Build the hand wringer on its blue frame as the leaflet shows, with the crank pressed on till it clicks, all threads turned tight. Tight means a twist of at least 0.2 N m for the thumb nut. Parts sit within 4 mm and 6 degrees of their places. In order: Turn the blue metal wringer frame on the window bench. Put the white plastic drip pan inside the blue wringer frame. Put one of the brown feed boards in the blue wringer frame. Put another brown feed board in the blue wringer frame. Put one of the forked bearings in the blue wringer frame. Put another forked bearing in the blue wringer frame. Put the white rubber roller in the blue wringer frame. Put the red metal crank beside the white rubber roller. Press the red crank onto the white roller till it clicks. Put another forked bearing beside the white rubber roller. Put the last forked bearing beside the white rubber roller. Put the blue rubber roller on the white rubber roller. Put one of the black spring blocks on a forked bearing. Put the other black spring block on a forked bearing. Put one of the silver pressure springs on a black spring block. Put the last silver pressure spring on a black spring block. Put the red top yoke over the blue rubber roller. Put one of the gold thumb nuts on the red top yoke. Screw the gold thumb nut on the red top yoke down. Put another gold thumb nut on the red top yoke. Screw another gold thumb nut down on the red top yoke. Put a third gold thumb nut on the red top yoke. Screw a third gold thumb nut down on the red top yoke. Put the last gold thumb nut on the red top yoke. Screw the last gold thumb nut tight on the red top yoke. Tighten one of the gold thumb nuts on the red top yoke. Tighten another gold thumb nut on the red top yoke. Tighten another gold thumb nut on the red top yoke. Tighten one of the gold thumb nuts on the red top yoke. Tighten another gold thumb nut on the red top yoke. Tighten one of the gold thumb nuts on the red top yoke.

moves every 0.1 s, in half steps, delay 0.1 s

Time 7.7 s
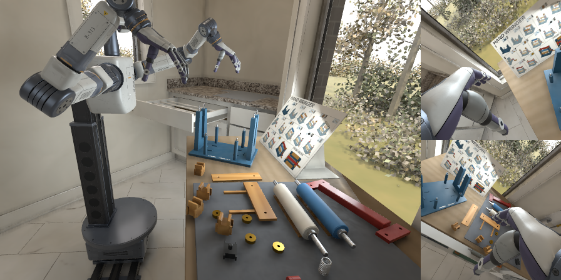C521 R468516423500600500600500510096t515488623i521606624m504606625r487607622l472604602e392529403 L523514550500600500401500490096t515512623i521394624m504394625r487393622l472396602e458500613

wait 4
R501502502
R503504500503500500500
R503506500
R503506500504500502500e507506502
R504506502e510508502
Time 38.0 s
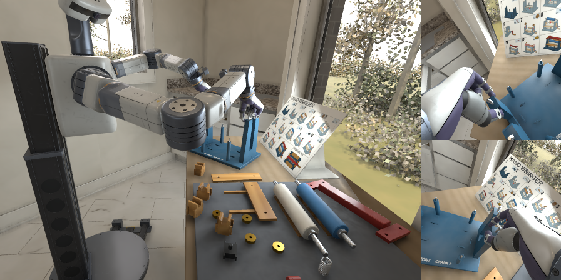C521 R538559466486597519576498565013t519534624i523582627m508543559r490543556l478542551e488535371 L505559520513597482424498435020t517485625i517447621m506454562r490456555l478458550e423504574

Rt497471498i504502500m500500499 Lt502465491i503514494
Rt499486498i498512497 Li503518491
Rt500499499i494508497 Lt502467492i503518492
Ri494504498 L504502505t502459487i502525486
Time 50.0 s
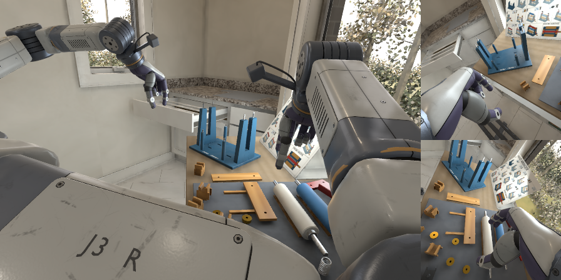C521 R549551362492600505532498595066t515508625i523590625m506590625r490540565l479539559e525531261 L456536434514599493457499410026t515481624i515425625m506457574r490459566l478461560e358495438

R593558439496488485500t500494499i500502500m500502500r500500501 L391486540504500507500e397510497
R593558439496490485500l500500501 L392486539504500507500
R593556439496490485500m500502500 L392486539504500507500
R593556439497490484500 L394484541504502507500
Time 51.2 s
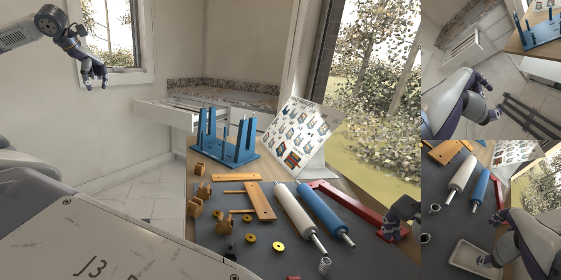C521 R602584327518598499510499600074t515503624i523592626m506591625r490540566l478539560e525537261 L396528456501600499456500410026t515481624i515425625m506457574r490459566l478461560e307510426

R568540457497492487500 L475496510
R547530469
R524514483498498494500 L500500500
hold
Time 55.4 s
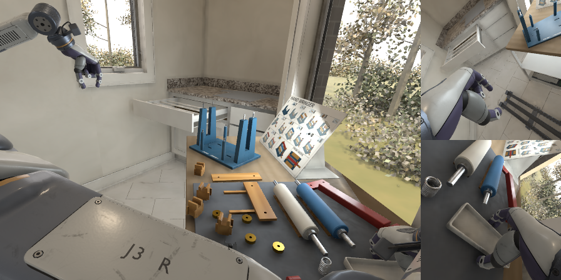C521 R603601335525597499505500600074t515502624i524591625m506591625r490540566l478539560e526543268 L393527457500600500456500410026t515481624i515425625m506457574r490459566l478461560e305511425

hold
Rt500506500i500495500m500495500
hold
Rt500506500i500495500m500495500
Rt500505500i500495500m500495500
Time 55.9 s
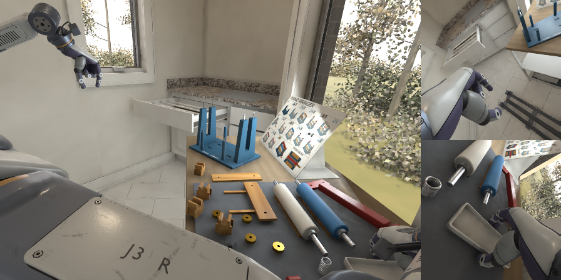C521 R603601335525597499505500600064t515508624i524587625m506587625r490540566l478539560e526543268 L393527457500600500456500410026t515481624i515425625m506457574r490459566l478461560e305511425

Rt500505500i500495500m500495500
Rt499505500i500495500m500495500
Rt499504500i500495500m500495500
Rt499500500i500499500m500499500
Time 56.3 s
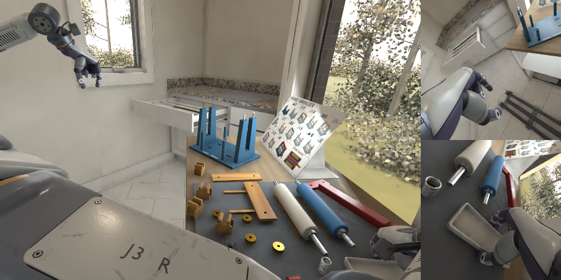C521 R603601335525597499505500600056t515511624i524582625m506582625r490540566l478539560e526543268 L393527457500600500456500410026t515481624i515425625m506457574r490459566l478461560e305511425

Rt501506500i500498500m500498500r500500499
Rt501512499i499496500m500496499r500500497l501500497
Rt501516498i499494499m500493498
Ri499493499r500500497
R500494500t501515498i500491499m500491498r500500497l501500497
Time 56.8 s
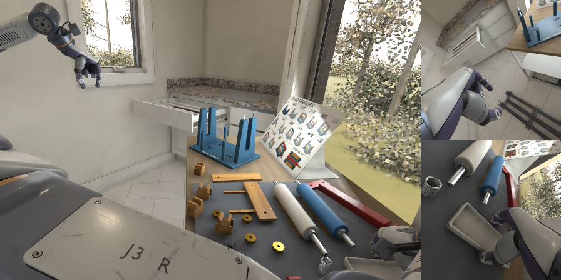C521 R603601335525597499505500600053t515513624i523582625m506582625r490540564l479539557e526543268 L393527457500600500456500410026t515481624i515425625m506457574r490459566l478461560e305511425

R500482500
R500466500r500500497
R500454500r500500497l500500498
R498452501
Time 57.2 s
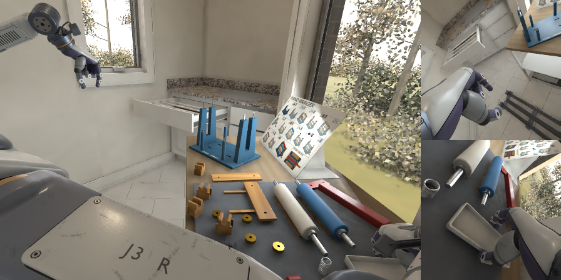C521 R603597335525597498505500600053t515513624i524581625m507581625r490540560l479539554e526541267 L393527457500600500456500410026t515481624i515425625m506457574r490459566l478461560e305511425

R498458501
R500470500m499492499r500501498l500501498
hold
hold
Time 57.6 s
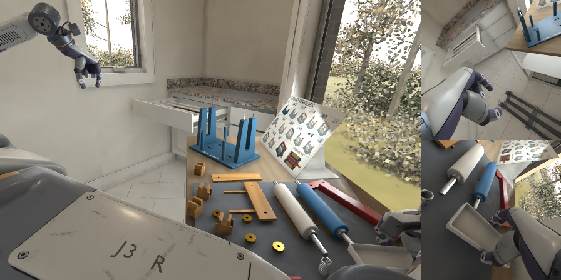C521 R603590335525597499505500600053t515513624i524581625m506581625r490540558l479540552e526540266 L393527457500600500456500410026t515481624i515425625m506457574r490459566l478461560e305511425

R500500500r499501499l500501499
hold
R498496501
R500482500r500502499l500501500
R500466500
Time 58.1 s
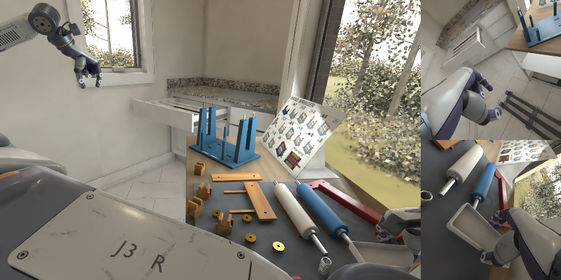C521 R603589335525597498505500600053t515513624i524581625m506581625r490542556l478541551e526539266 L393527457500600500456500410026t515481624i515425625m506457574r490459566l478461560e305511425

R500460500
R500464500
R500478500
hold
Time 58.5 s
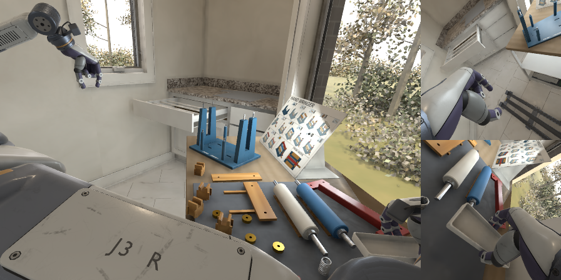C521 R603582335525597499505500600053t515513624i524581625m506581625r490543556l478542551e526537266 L393527457500600500456500410026t515481624i515425625m506457574r490459566l478461560e305511425

hold
hold
B501501499
B504504495
B509508490
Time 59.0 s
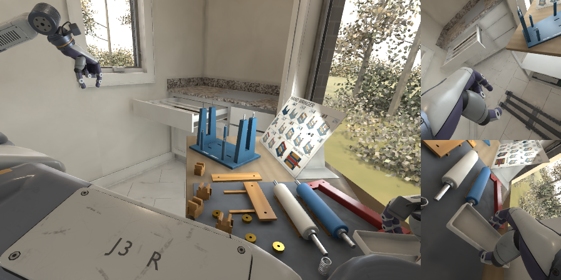C521 R603582335525597499506500600053t515513624i524581625m506581625r490543556l478542551e526537266 L394527457500600500456500410026t515481624i515425625m506457574r490459566l478461560e306511426

B514513484
B519519479
B524524474
B528528469
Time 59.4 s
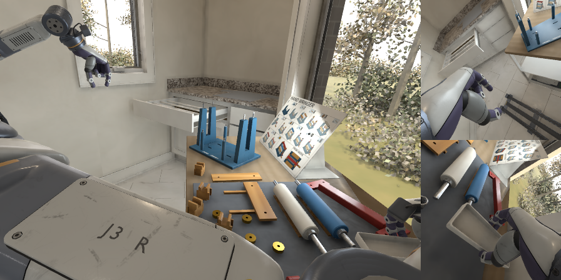C521 R603582333525597497511500599053t515513624i524581625m506581625r490543556l478542551e522537269 L401527467500600500451500413026t515481624i515425625m506457574r490459566l478461560e312511441

B531533465
B534538461
B536544457
B537548453
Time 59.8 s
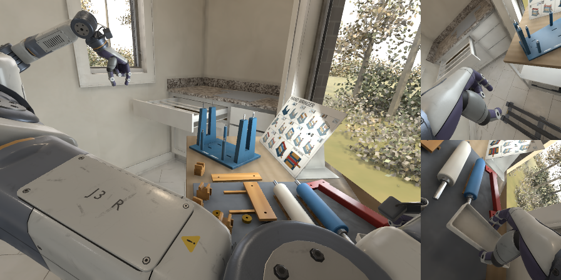C521 R601582330524597495522500598053t515513624i524581625m506581625r490543556l478542551e513537275 L415527485500600500441500419026t515481624i515425625m506457574r490459566l478461560e323511469

B539552450
B540557448
B538561447
B537565444
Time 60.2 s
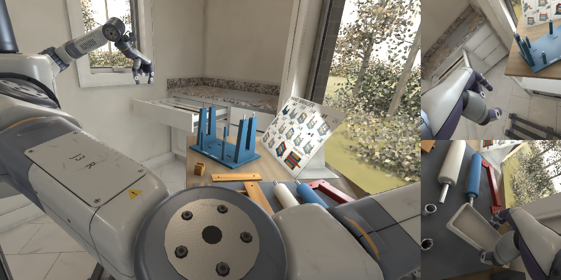C521 R594583326523597491536500593053t515513624i524581625m506581625r490543556l478542551e499537285 L433527508500600500430500429026t515481624i515425625m506457574r490459566l478461560e340511506

B536567443
B534568443
B530570443
B526570444
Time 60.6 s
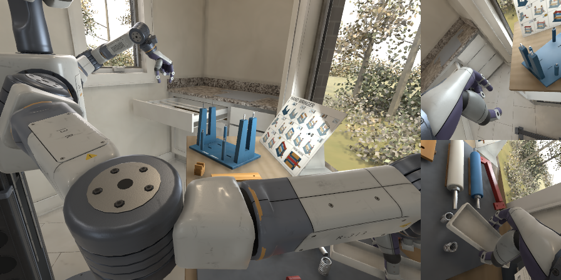C521 R581582324521597487551500586053t515513624i524581625m506581625r490543556l478542551e480537298 L452527529500600500419500441026t515481624i515425625m506457574r490459566l478461560e360511542

B523569446
B520566448
B516564449
B512561452
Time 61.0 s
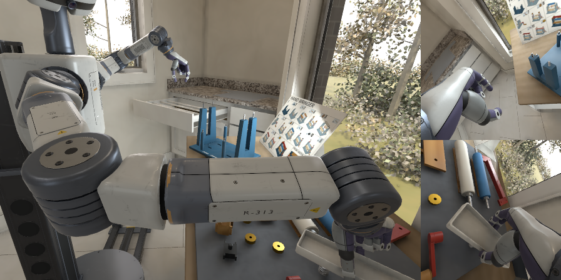C521 R564582323519597484564500577053t515513624i524581625m506581625r490543556l478542551e460537314 L468527546500600499411500454026t515481624i515425625m506457574r490459566l478461560e379511573

B510556456
B508551460
B505547463
B503541468
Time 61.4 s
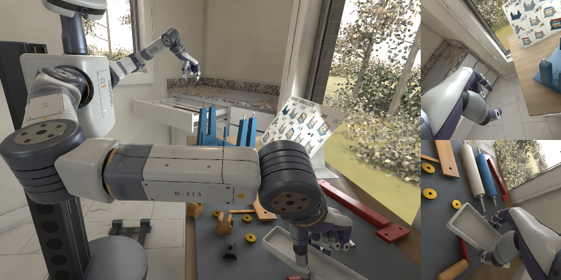C521 R547582324517597482572500569053t515513624i524581625m506581625r490543556l478542551e444537327 L479527557500600499406500465026t515481624i515425625m506457574r490459566l478461560e393511594

B501535472
B500528477
B501521483
B501514489
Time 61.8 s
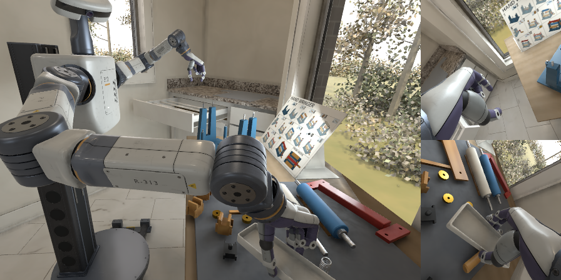C521 R536582325516597481577500564053t515513624i524581625m506581625r490543556l478542551e434537334 L484527562500600499404500472026t515481624i515425625m506457574r490459566l478461560e402511605

B499508494
hold
hold
hold
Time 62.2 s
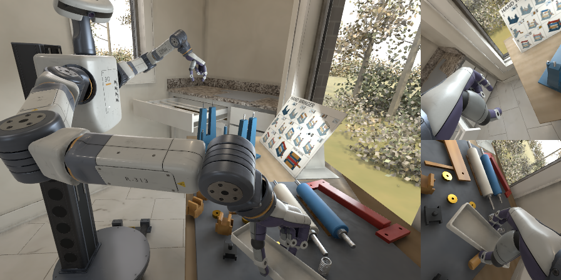C521 R535582325516597481578500563053t515513624i524581625m506581625r490543556l478542551e432537336 L485527562500600500404500473026t515481624i515425625m506457574r490459566l478461560e403511607

hold
hold
hold
hold
